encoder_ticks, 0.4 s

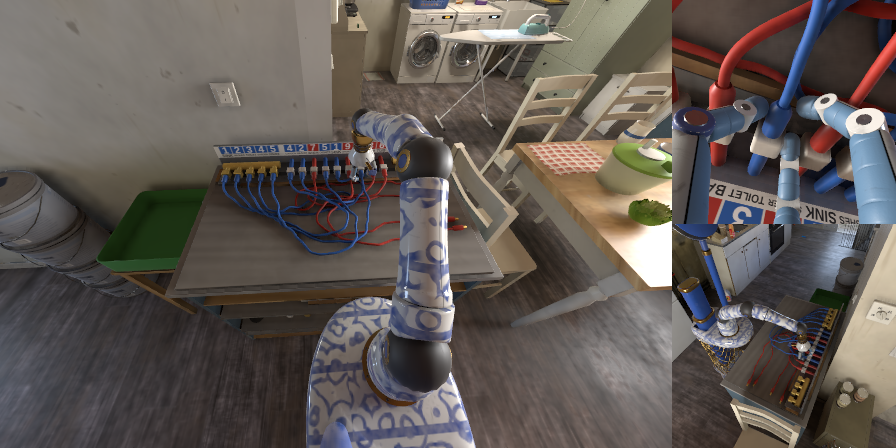R joints 11 49 24 65 -27 57 -62, 700 3 60, 22 -6 -97, 21 98 -2, 31, tips 0 -23 147, 19 10 147, -19 18 147. Torso joints 495. Base. Head -4 53. Camera 14 146 651, 60 -4 -80, -7 -100 0
2169,2610,2318,2791,1745,2701,1339,31,0,-23,147,19,10,147,-19,18,147,495,0,0,2048,2003,2651

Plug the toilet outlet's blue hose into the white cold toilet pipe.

2191,2560,2327,2830,1758,2711,1331,40,0,-24,147,24,16,148,-28,10,148,495,0,0,2048,2003,2651
